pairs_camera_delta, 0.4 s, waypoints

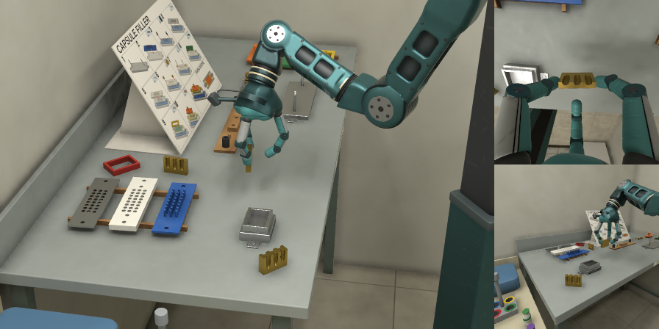R 23 -27 1744, 0 87 49, 57 -41 71, 50, tips 0 -38 152, 35 20 152, -19 11 149. Base. Camera 930, 0 -87 -48

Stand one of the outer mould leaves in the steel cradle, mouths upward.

position x=+29 y=+71 z=-125 rotation rx=-0.4 ry=+4.9 rz=+2.5 grip=-14 thumb thumb_x=+0 thumb_y=+11 thumb_z=-3 index index_x=-15 index_y=-8 index_z=-4 middle middle_x=+0 middle_y=+0 middle_z=+0 | base forward=+0 left=+0 turn_left=+0.0
